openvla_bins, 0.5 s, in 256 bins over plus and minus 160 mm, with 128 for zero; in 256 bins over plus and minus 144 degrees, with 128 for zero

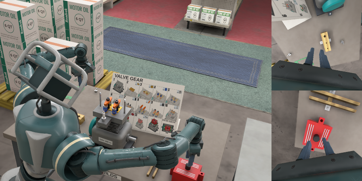R 247 318 1450, -5 84 54, -7 -54 84, 38. L -299 -36 1773, -5 85 53, -80 29 -53, 19. Base. Camera 1165, 5 -84 -54

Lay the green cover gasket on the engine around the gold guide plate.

128 128 128 128 128 128 89 107 114 206 127 143 138 45 128 128 128
